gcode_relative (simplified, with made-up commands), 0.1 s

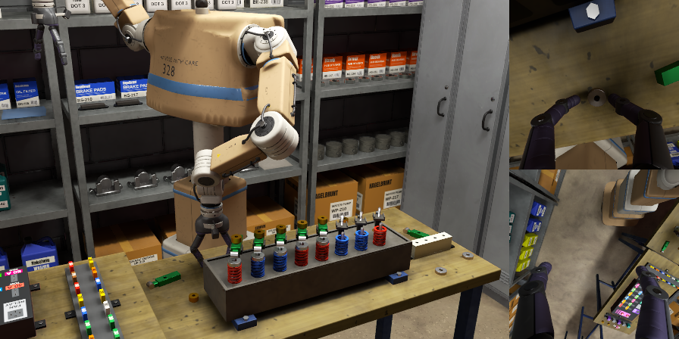R 311 -356 1334, 0 0 -100, 0 100 0, 126, tips 0 -74 146, 0 74 147. L 246 241 822, 0 0 -100, 79 -61 0, 42, tips 0 30 146, 0 -29 147. Base. Camera 1167 1137 1582, -73 -59 -35, -63 78 0

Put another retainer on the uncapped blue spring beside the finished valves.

T2 G91 G1 X1.2 Y-2.2 Z-3.1 A0.0 B0.0 C0.0 S42.5
